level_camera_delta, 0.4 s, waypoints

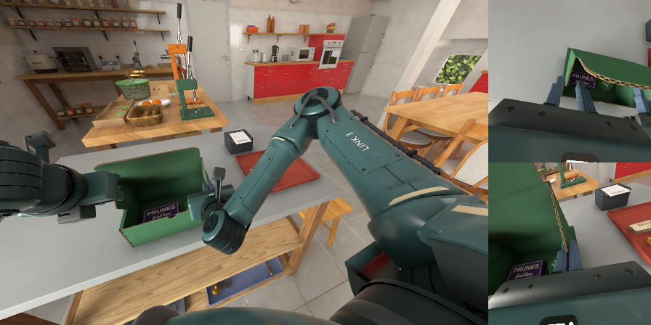R -109 339 348, -35 31 89, 93 1 36, 2. L -296 273 243, -22 78 59, 94 0 34, 26. Base. Head -26 36. Camera 447, 0 59 81, 100 0 0

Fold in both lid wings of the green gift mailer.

R500500500499500500498 L466477494489525507500 B500500500 E500500
